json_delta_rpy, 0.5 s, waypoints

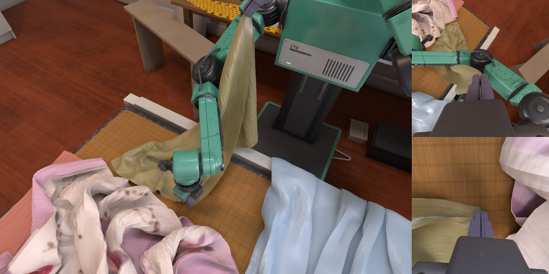R 556 -176 15, 0 0 -100, 99 -11 0, 0. L 280 -177 501, 8 -49 -87, -76 -60 27, 3. Camera 801 29 766, -52 -32 -79, -52 85 0

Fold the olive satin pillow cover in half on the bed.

{"right": {"position": {"x": -3.8, "y": -2.3, "z": 20.8}, "rotation": {"roll": 0.0, "pitch": 0.2, "yaw": -5.0}, "grip": 0.22}, "left": {"position": {"x": 0.4, "y": 31.5, "z": -0.1}, "rotation": {"roll": 4.4, "pitch": -1.6, "yaw": -3.2}, "grip": 0.06}}
